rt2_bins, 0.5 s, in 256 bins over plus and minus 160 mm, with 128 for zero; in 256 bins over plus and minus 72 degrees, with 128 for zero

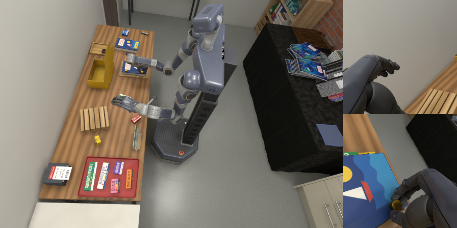R 454 -255 54, 0 0 -100, -69 -72 0, 13, tips 15 31 124, 25 60 126, 6 59 125, -10 43 56, -22 42 51. L 439 299 329, 56 -14 -82, -80 20 -57, 96, tips 15 12 123, 21 -106 124, 4 -106 125, -13 -107 122, -28 -104 102. Base. Camera 182 912 1322, -4 -53 -85, -98 -16 14

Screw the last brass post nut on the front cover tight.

0 128 129 128 128 128 110 254 128 128 128 127 127 127 128 128 128 128 128 128 128 128 128 128 128 128 128 128 128 0 128 128 128 128 128 128 128 128 128 128 128 128 128 128 128 128 128 128
